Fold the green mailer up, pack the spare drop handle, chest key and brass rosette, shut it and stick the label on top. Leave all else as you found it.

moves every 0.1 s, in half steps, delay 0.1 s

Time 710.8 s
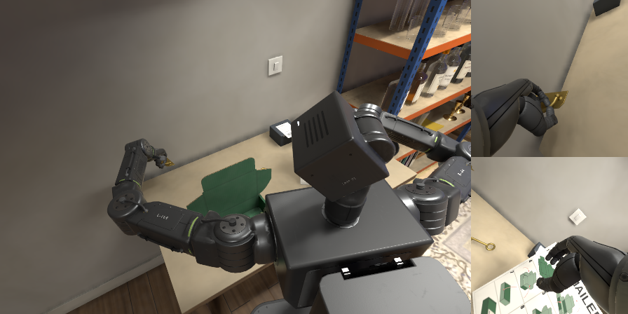C543 R570653440488597523453474585034t512516604i517563605m503563605r489563602l477565592e651636375 L403683437500600499488499401000t516464589i515451591m505462553r491464547l481465543e416633342

B480480559
B477478566
B475477572
Lt503488494i503514491 B475476574
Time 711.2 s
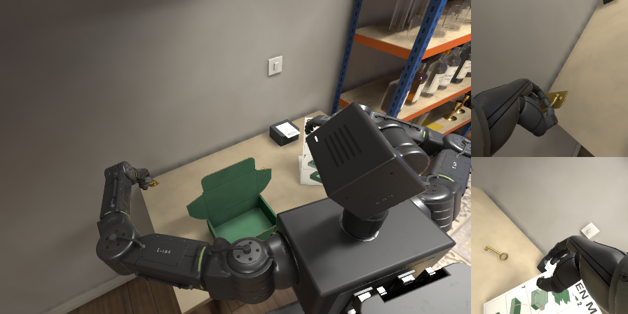C543 R557653435485597521440474576034t512516604i517563605m503563605r489563602l477565592e647635385 L393683405500600499504499400000t516464589i515451591m505462553r491464547l481465543e420633314

B476476573
B478478568
B480480560
B483484550
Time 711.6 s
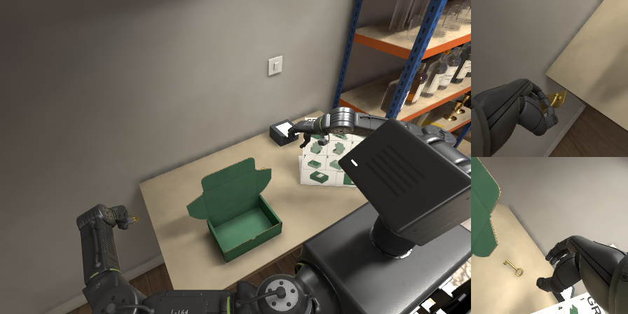C543 R538653426480597516424474559034t512516604i517563605m503563605r489563602l477565592e637636400 L386683359500600499528499404000t517464589i515451591m505462553r491464547l481465543e436633274

B487488538
B492493524
hold
hold
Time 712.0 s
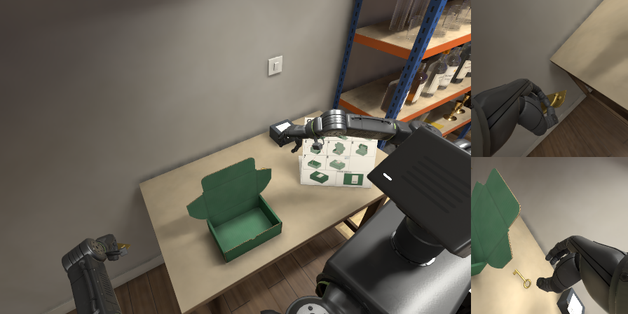C543 R532653422479597515418474552034t512516604i517563605m503563605r489563602l477565592e633636404 L387683340500600499537500407000t517464589i515451591m505462553r491464547l481465543e443633263

R497504503 L508496501500502500500 B500500500
R487530517497498497500 L547492507500508500500t501489493i503514490
R476560534497496492500 L593488514500516500500
R467582547494496489500 L624486522500522500500
